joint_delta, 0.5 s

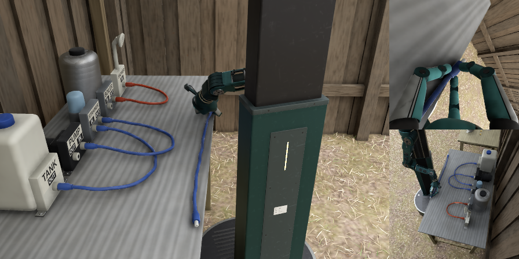R joints -70 -26 105 -37 -51 163, 286 98 18, 65 -38 -65, -17 -91 37, 21, tips 0 -15 151, 17 10 153, -18 10 153. Torso joints 789. Base. Camera -1008 478 686, 85 -20 -49, -25 -97 -3

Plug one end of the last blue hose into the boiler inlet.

R503499494503503498482t500507496i487492492m515491491 B500500500
